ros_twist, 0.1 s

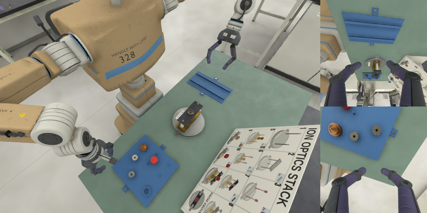R 320 -405 80, 0 0 -100, 35 -94 0, 35, tips 0 -26 146, 0 25 147. L 388 232 170, 7 -50 -86, 99 15 0, 60, tips 0 39 146, 0 -38 146. Base. Camera 577 -329 663, -39 36 -85, 73 68 -5

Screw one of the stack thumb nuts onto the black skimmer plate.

right_twist: {linear: {x: 0.004, y: 0.015, z: 0.005}, angular: {x: -0.03, y: 0.01, z: 0.00}}
right_gripper: {position: 0.035}
right_thumb: {thumb_x: 0.000, thumb_y: 0.000, thumb_z: 0.000}
right_index: {index_x: 0.000, index_y: 0.000, index_z: 0.000}
left_twist: {linear: {x: 0.004, y: 0.016, z: -0.005}, angular: {x: 0.00, y: 0.00, z: 0.00}}
left_gripper: {position: 0.060}
left_thumb: {thumb_x: 0.000, thumb_y: 0.000, thumb_z: 0.000}
left_index: {index_x: 0.000, index_y: 0.000, index_z: 0.000}
cmd_vel: {linear: {x: 0.013, y: 0.109}, angular: {z: 0.38}}
